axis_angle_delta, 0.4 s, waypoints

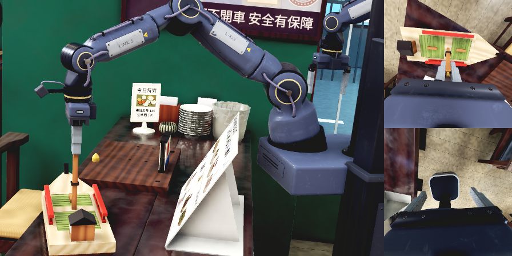R 367 -84 1059, 0 0 -100, 0 -100 0, 110. L 4 760 967, 0 -1 -100, 100 3 0, 11. Base. Camera -1474 885 1433, 93 -26 -26, -25 -97 8

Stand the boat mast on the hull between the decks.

right position: 0.0 0.0 0.0; rotation: 0.76 -0.65 -0.04 0.1
left position: 0.0 -0.1 -1.0; rotation: -0.20 0.96 0.19 0.1; gripper: 0.0
base: 0.0 0.0 0.0
